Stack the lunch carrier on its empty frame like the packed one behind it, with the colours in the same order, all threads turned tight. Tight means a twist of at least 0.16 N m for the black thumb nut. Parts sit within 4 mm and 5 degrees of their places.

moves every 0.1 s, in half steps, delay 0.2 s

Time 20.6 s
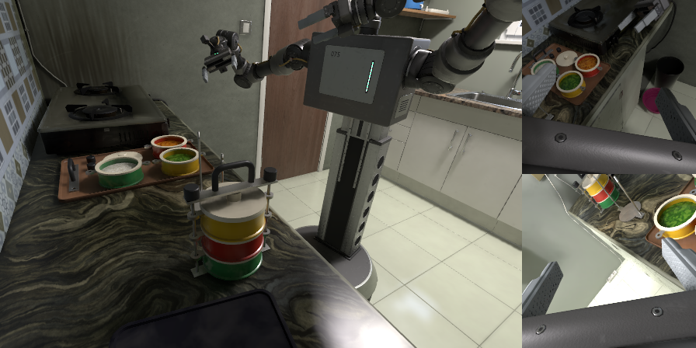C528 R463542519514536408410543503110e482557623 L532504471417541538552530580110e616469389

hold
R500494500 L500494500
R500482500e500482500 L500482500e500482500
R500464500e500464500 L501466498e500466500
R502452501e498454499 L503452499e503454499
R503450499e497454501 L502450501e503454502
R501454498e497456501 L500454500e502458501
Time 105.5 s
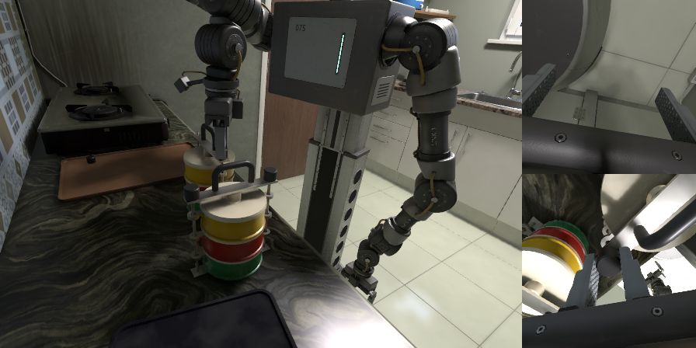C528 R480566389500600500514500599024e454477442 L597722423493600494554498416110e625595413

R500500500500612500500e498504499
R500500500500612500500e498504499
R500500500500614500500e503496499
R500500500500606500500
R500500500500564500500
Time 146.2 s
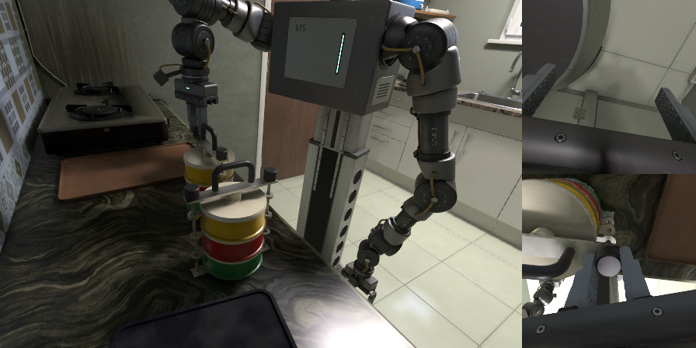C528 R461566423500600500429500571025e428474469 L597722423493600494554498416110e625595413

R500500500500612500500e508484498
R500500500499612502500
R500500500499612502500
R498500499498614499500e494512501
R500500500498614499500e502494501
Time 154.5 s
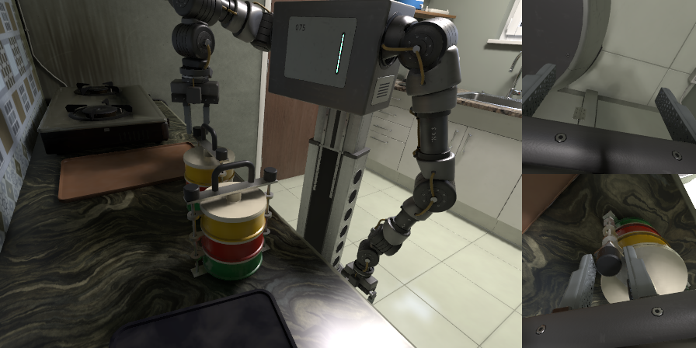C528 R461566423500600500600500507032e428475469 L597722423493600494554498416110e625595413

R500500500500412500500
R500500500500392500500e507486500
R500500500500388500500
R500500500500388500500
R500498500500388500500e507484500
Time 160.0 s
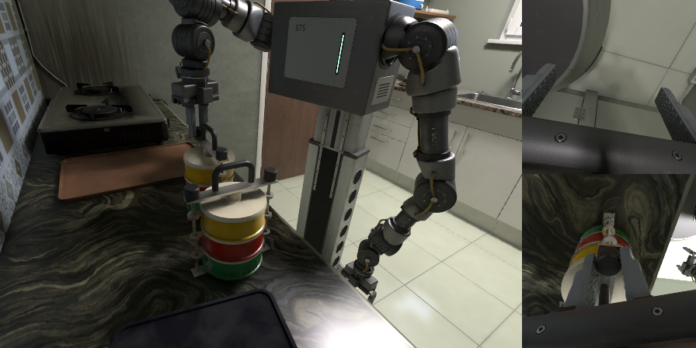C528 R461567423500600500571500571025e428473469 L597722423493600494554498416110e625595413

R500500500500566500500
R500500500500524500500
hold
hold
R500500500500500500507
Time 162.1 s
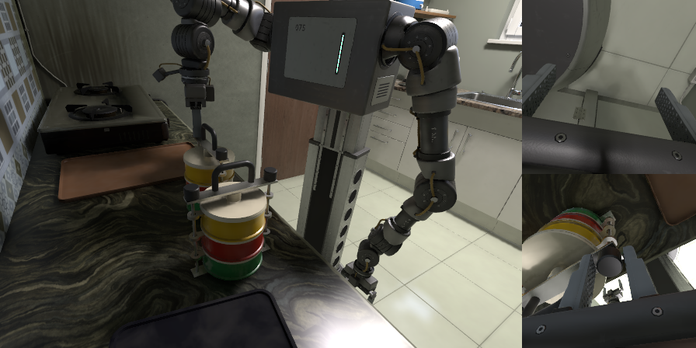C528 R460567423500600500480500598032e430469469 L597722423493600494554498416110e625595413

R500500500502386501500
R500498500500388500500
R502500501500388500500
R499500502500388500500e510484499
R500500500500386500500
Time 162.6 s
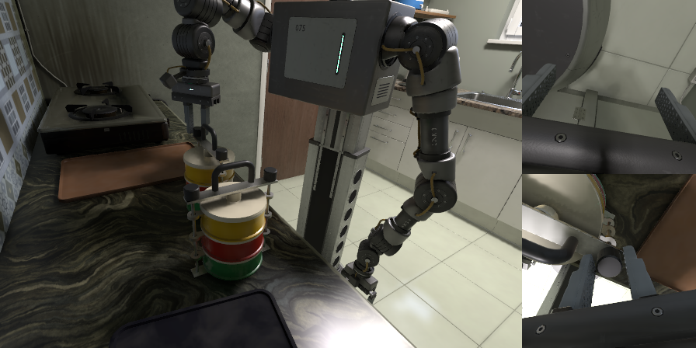C528 R461567423500600500402500522032e433466469 L597722423493600494554498416110e625595413

R500498500500388500500
R502500501500388500500
R500500500502388501500e512484496
R500500500500388500500
R500500500500388500500
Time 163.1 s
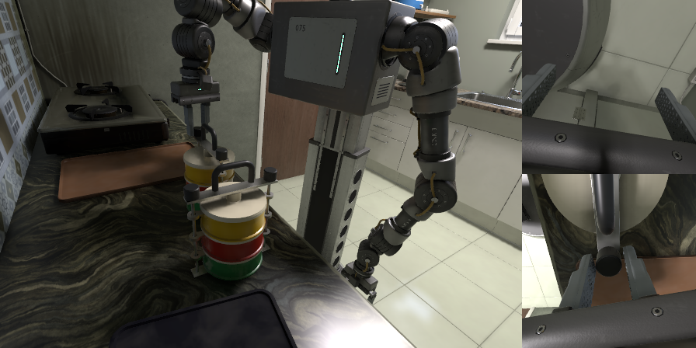C528 R461567423500600500432500427032e435462468 L597722423493600494554498416110e625595413

R500500500500388500500e514484497
R499500502502396501500
R500498500500434500500
R500500500500476500500
hold
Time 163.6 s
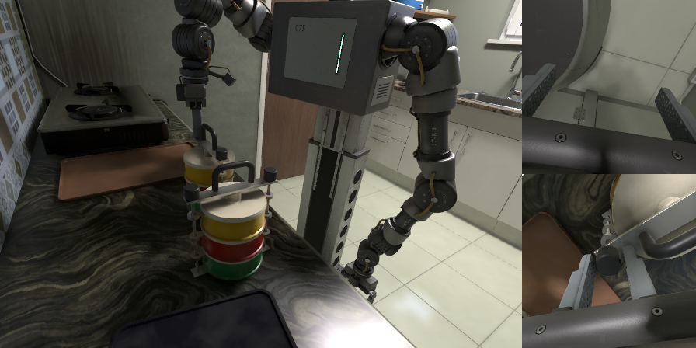C528 R460567423499600500528500404032e438458467 L597722423493600494554498416110e625595413

R500500500500502500491
hold
R500500500500500500500
hold
R500500500500508500500
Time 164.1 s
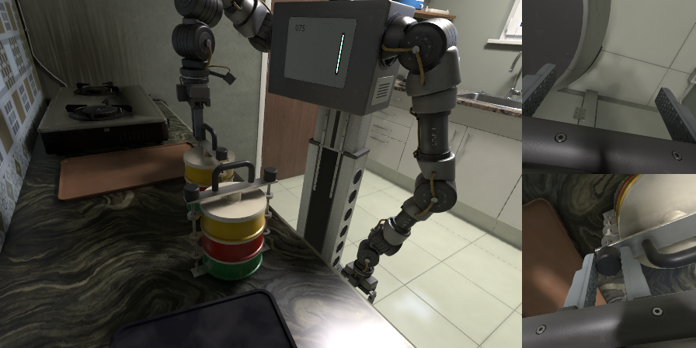C528 R460567423500600500537500407026e438458467 L597722423493600494554498416110e625595413

R500500500500546500500
R500500500500588500500
R500500500500610500500
R500500500500614500500e489512502
R500500500498612499500
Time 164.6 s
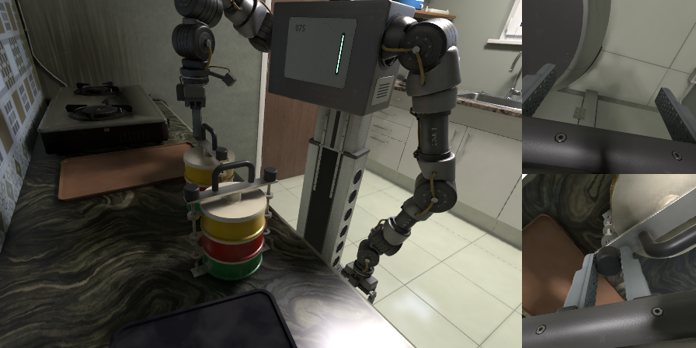C528 R460567423500600500505500400025e437460468 L597722423493600494554498416110e625595413

R500500500498612499500e491510503
R500500500500614500500
R500500500500612500500
R500500500500612500500
R500500500500614500500e493508503
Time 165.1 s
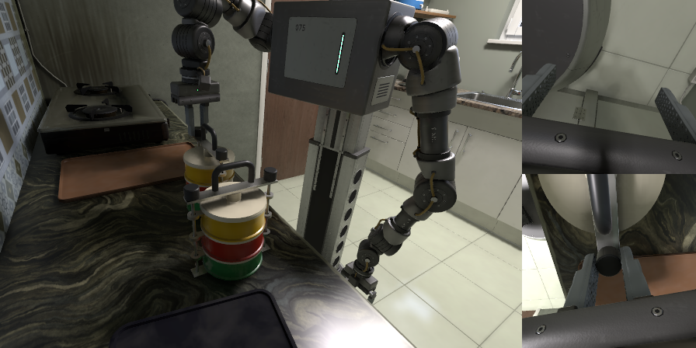C528 R461567423500600500416500446025e434463468 L597722423493600494554498416110e625595413

R500500500500612500500
R500500500499612502500
R500500500498612499500
R500500500498614499500e492512502
R500500500500614500500
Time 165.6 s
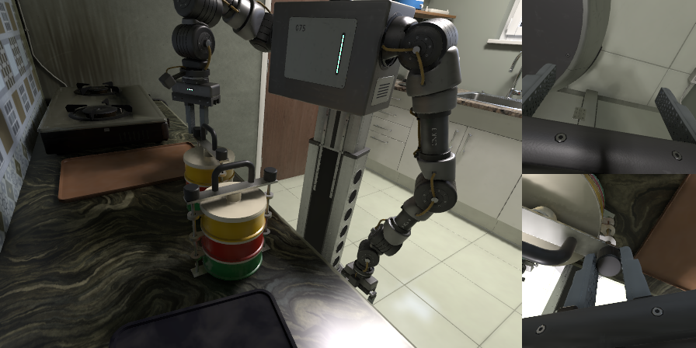C528 R461567423499600500411499545026e432466469 L597722423493600494554498416110e625595413

R500500500500612500500
R500500500500612500500
R500500500500612500500e496510499
R500500500500612500500
R500500500500612500500
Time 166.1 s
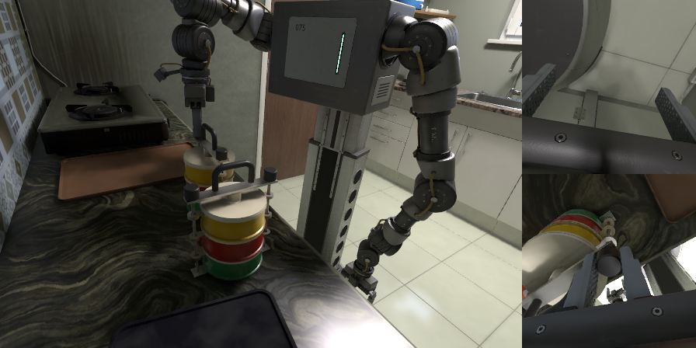C528 R461567423500600500495500600025e430471469 L597722423493600494554498416110e625595413

R500500500500614500500e494510501
R500500500498612499500
R500500500500612500500
R500500500500606500500
R500500500500566500500e499500502
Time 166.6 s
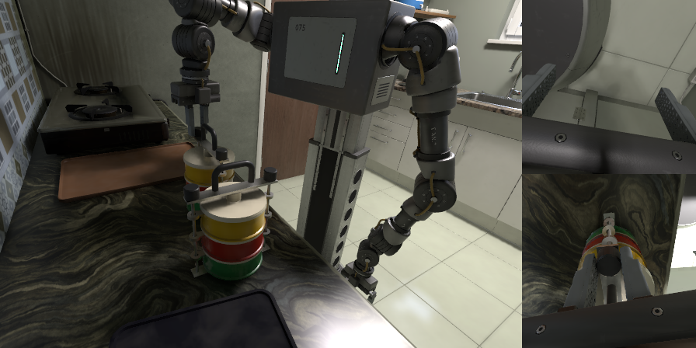C528 R461567423500600500584500554026e428474469 L597722423493600494554498416110e625595413

hold
hold
R500500500500500500500
hold
R500500500500500500507
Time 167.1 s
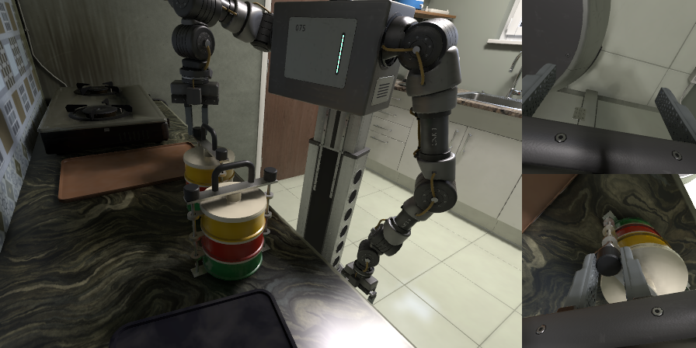C528 R461567423500600500600500507025e428475469 L597722423493600494554498416110e625595413

hold
hold
hold
R500500500500492500500
R500500500500454500500
R500498500500412500500
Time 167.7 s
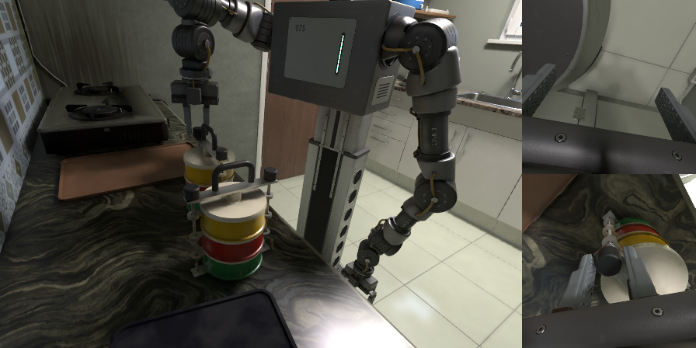C528 R461567423500600500600500508032e428475469 L597722423493600494554498416110e625595413

R500498500500392500500
R500500500500386500500e508484498
R500500500500388500500
R500500500500388500500
R500500500500388500500
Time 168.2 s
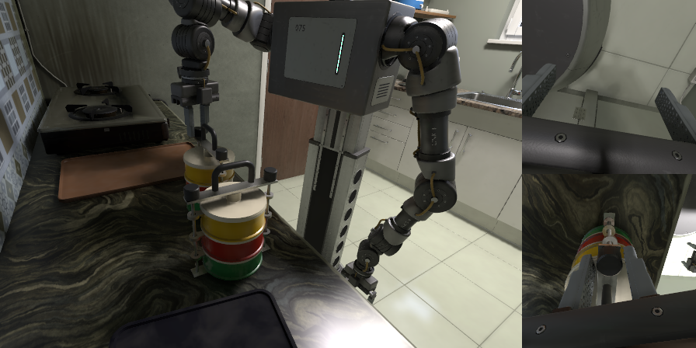C528 R460567423500600500560500580032e429473469 L597722423493600494554498416110e625595413

R499500502500388500500e507484500
R499500502500388500500
R502498501500386500500
R502500501500388500500
R500500500500388500500e510484499
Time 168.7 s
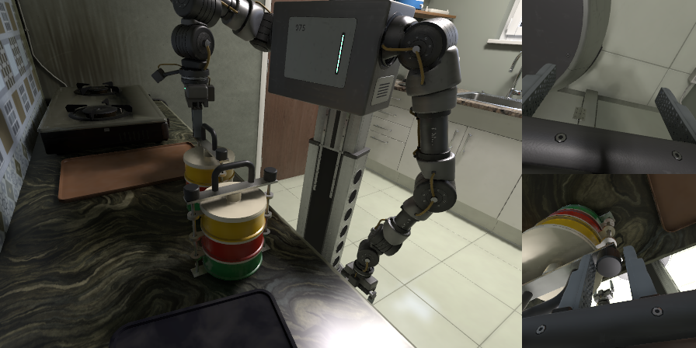C528 R460567423500600500470500595032e430469469 L597722423493600494554498416110e625595413

R500500500500388500500
R500498500500390500500
R500500500500388500500
R500500500500386500500e511482498
R500500500500388500500
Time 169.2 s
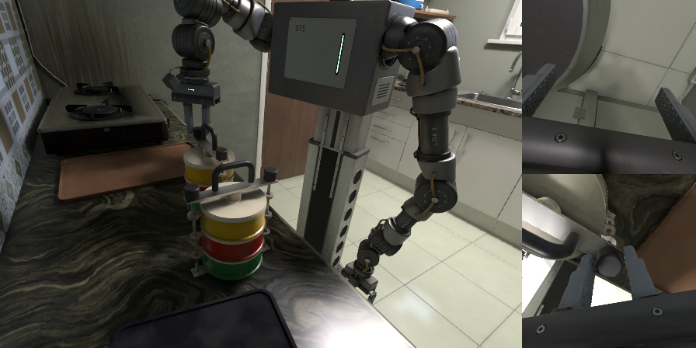C528 R461567423500600500401500512032e432466469 L597722423493600494554498416110e625595413

R500500500500386500500
R500500500500388500500
R500500500500388500500e511484498
R500500500500388500500
R499498502500388500500
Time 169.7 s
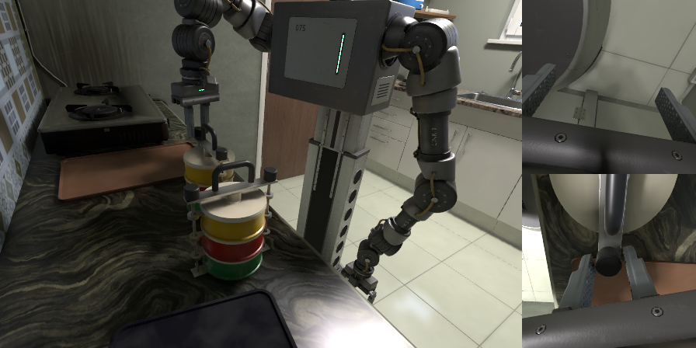C528 R460567423500600500440500420032e435463468 L597722423493600494554498416110e625595413

R500500500500386500500
R500500500500396500500e515484496
R500500500500434500500
hold
hold
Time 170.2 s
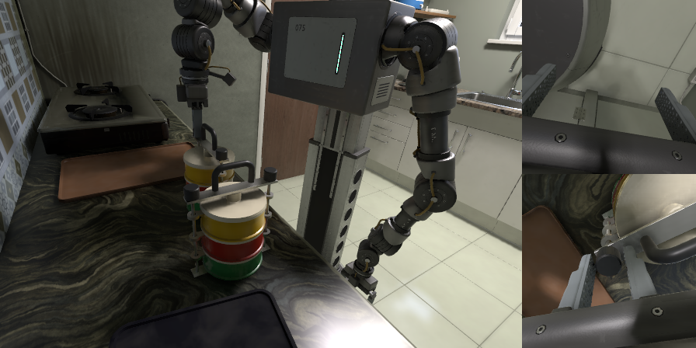C528 R460567423500600500533500406032e438459467 L597722423493600494554498416110e625595413

R500500500500500500491
hold
hold
hold
R500498500500508500500
R500498500500548500500
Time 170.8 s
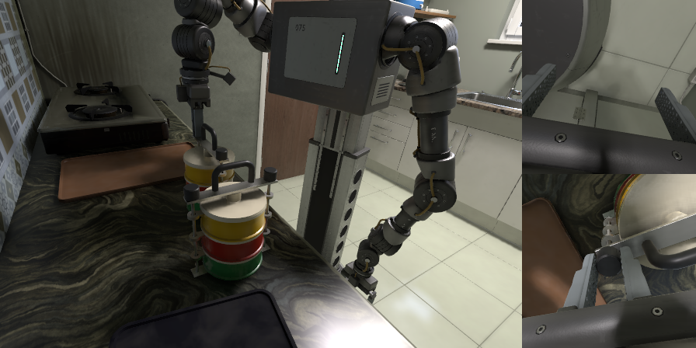C528 R461567423500600500538500407025e438458467 L597722423493600494554498416110e625595413

R500498500500588500500
R500498500500608500500
R500498500500612500500
R500498500500612500500e492510502
R500500500498612499500
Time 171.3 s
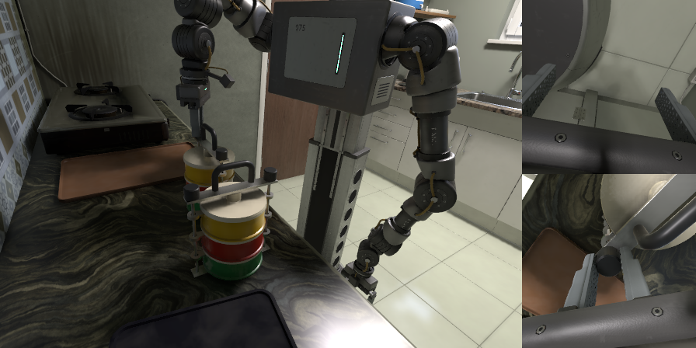C528 R461567423500600500495500400025e436460468 L597722423493600494554498416110e625595413

R500500500498612499500
R500500500500612500500e494510501
R500500500500614500500
R500498500500612500500
R500498500500612500500
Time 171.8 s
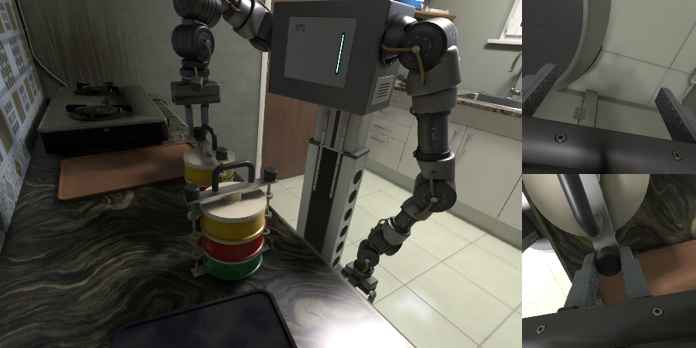C528 R461567423500600500407500464025e434464468 L597722423493600494554498416110e625595413

R500500500500614500500e493512500
R500500500500614500500
R500500500500612500500
R500500500500612500500e494508501
R500498500500612500500
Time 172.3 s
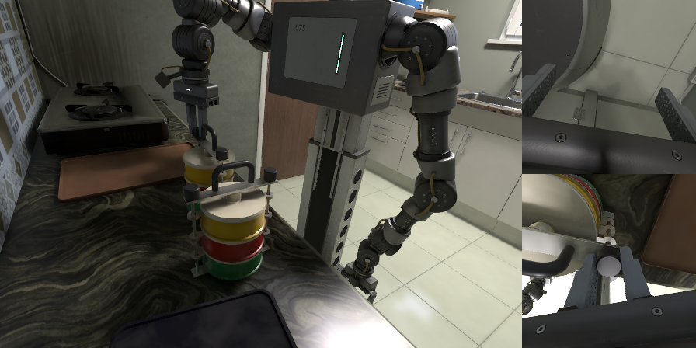C528 R461567423500600500423500563025e431468469 L597722423493600494554498416110e625595413

R500498500499614502500
R500500500499614502490
R500498500498612499490e493510503
R500498500498610499490
R500498500498612499500
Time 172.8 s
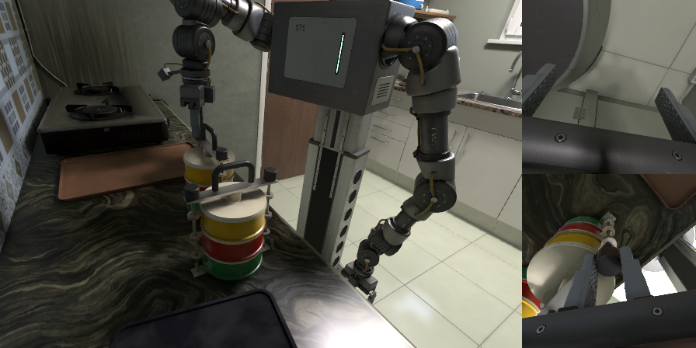C528 R461567423499600500517500599025e429471469 L597722423493600494554498416110e625595413

R500500500498608499500e497510501
R500504500500582500500
R500506500500556500500
R500508500500560500500
R500508500500574500500
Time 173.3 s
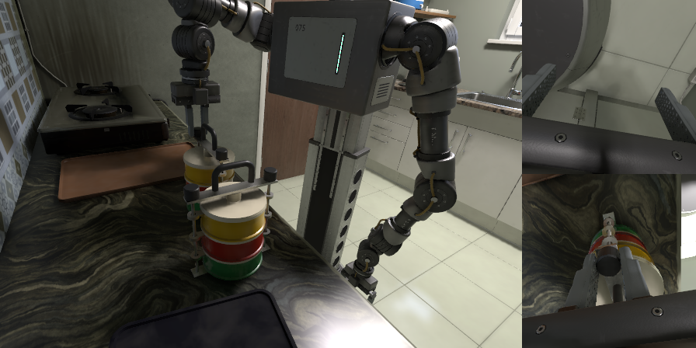C528 R461567423500600500590500545024e428474469 L597722423493600494554498416110e625595413

R500508500500584500500
R500506500499580502500
R500502500500552500500e500502500
R499498502
R497498501
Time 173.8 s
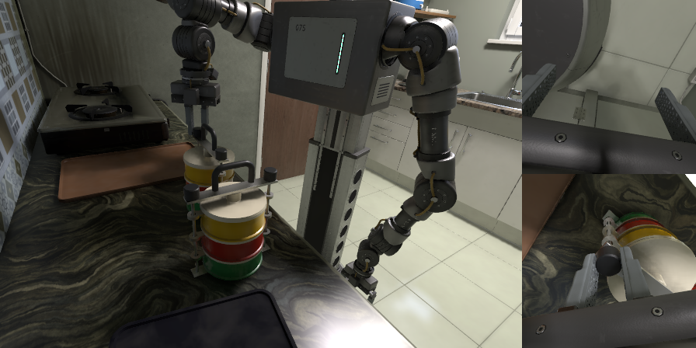C528 R461567423499600500598501482025e427477469 L597722423493600494554498416110e625595413

hold
hold
hold
R497498501499502502510
hold
hold
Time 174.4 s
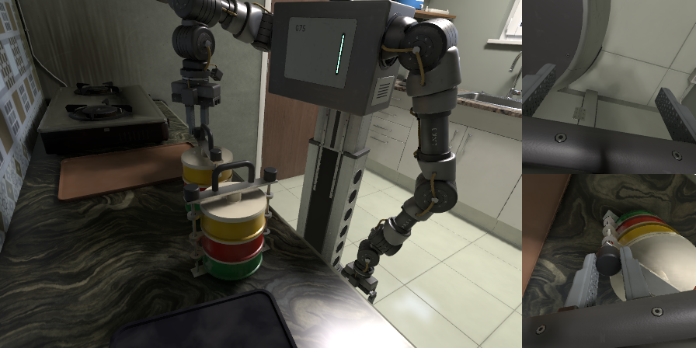C528 R461567423500600500596500473025e427477469 L597722423493600494554498416110e625595413

R499500502
R501490503
R502470501e507470507
R504448508e515442517
R510432521e514434529
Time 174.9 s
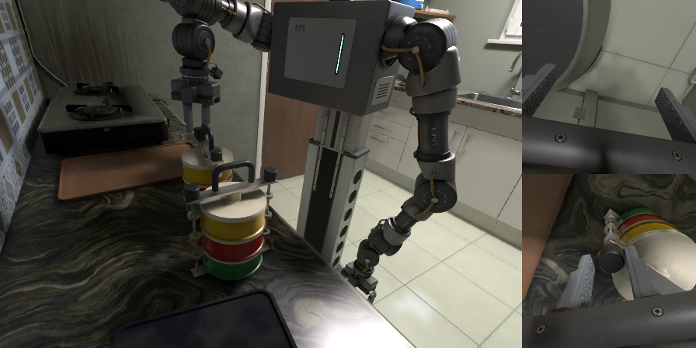C528 R460565423499600500596500472035e427476470 L597722423493600494554498416110e625595413

R518428538500500500540e508440539
R522436553501500498540e502450544
R522448553501500498540
R517460543500500500540
R511476527500498500540
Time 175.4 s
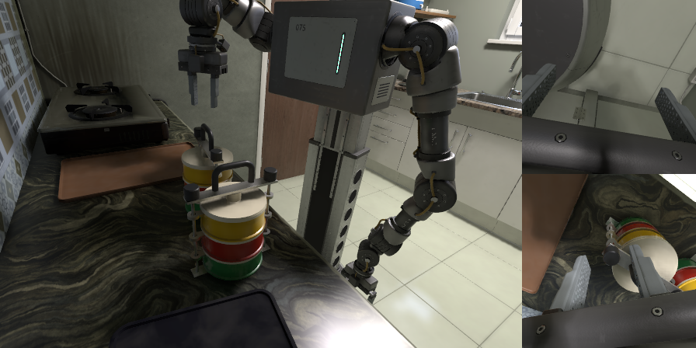C528 R465548432500600499596500472052e430461478 L597722423493600494554498416110e625595413

R507492512503500499537
R502498501
R498500499500500500500
R500500500
hold
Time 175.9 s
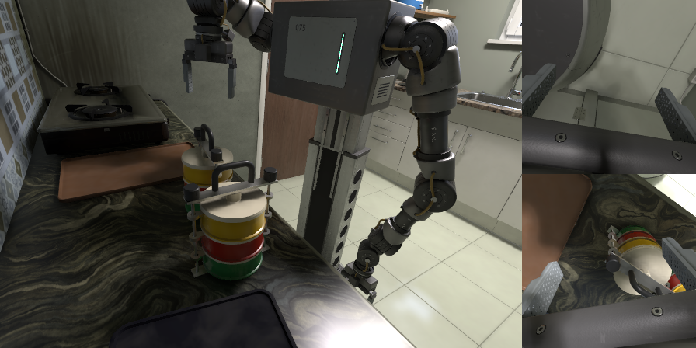C528 R467544437499600500596501472110e430456483 L597722423493600494554498416110e625595413

hold
hold
hold
hold
hold
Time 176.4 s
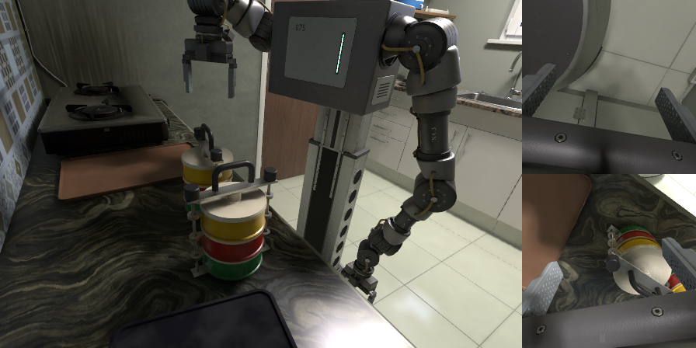C528 R467544437499600500596500472110e430456483 L597722423493600494554498416110e625595413

hold
hold
hold
hold
hold
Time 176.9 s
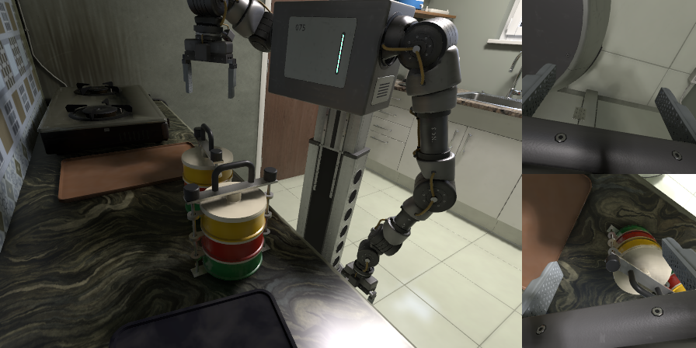C528 R467544437499600500596500472110e430456483 L597722423493600494554498416110e625595413

hold
hold
hold
hold
hold
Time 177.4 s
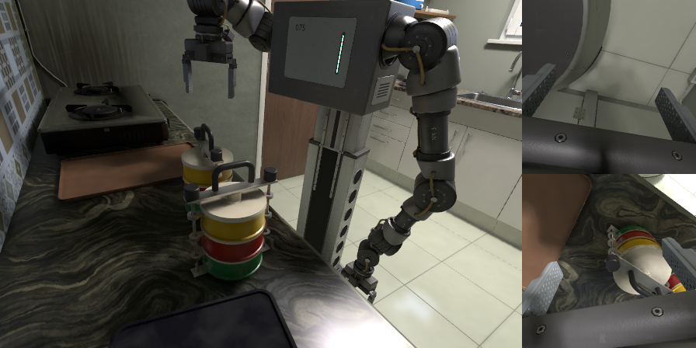C528 R467544437499600500596500472110e430456483 L597722423493600494554498416110e625595413

done
